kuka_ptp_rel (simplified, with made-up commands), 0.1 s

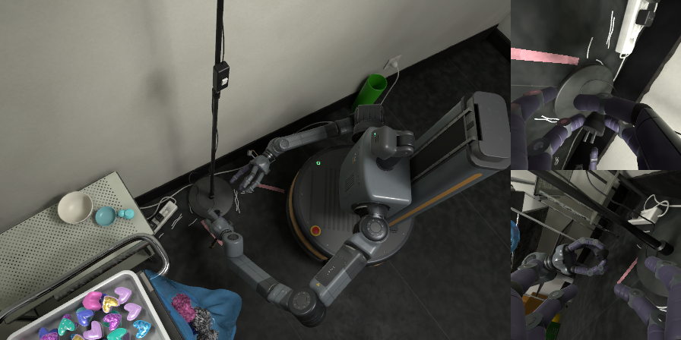R joints -21 29 -15 122 90 -30 79, 538 -23 201, 57 81 -14, 34 -39 -86, 150, tips 22 -87 176, 22 82 176, -22 37 176, -22 -37 176. L joints 85 57 -128 94 -34 11 -47, 652 135 150, 40 -57 -72, 73 -28 62, 30, tips 22 -17 148, 22 -66 176, -22 -25 177, -22 22 176. Torso joints 10. Camera 600 606 1992, -6 -37 -93, -99 -10 11

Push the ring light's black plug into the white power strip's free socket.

R: PTP_REL {A1 0.88, A2 -0.63, A3 -0.22, A4 -0.88, A5 1.04, A6 -0.71, A7 -0.10}
R: GRIP(149.9)
L: PTP_REL {A1 -3.90, A2 2.17, A3 3.57, A4 2.22, A5 1.78, A6 -1.43, A7 -1.21}
L: GRIP(30.0)
